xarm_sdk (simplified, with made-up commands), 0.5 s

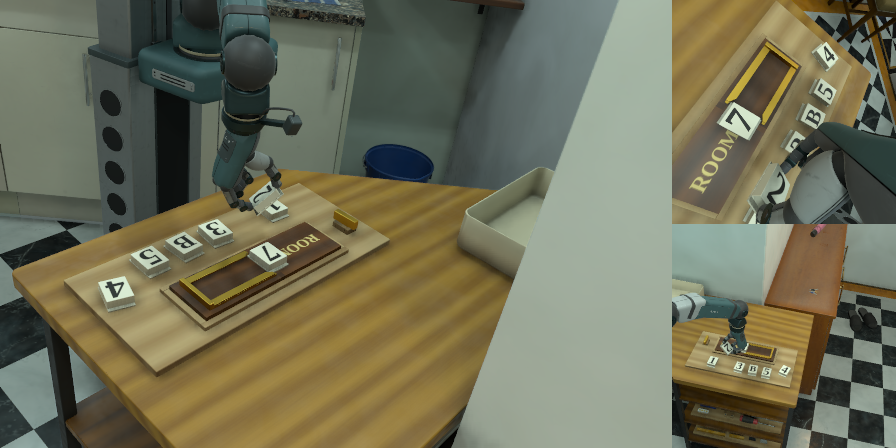R 451 -370 95, 23 60 -77, -44 -64 -63, 28, tips 15 16 124, 15 73 125, 6 45 63. Camera 913 -1145 660, -32 77 -56, 88 46 14
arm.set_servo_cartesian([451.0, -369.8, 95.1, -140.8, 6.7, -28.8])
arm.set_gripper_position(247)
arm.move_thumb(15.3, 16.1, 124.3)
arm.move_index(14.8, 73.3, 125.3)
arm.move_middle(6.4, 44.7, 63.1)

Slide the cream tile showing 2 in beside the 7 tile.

arm.set_servo_cartesian([477.8, -377.1, 97.8, -154.3, -6.5, 15.6])
arm.set_gripper_position(111)
arm.move_thumb(15.8, 24.7, 123.4)
arm.move_index(15.5, 65.7, 124.2)
arm.move_middle(6.5, 44.8, 63.0)
